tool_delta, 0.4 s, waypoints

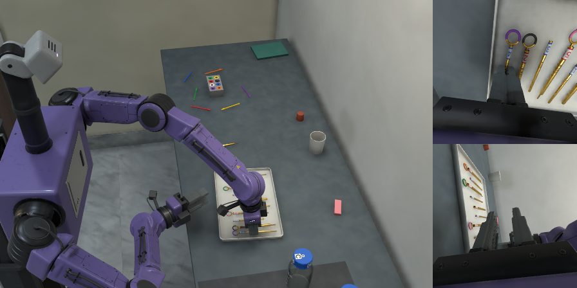R -46 1264 1101, 81 0 59, 0 -100 1, 26. L 111 1340 1027, 11 99 1, -5 0 100, 4. Camera 1364, 0 69 73, 100 0 0

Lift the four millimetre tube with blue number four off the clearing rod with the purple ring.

R500500500 L509530438499500486496
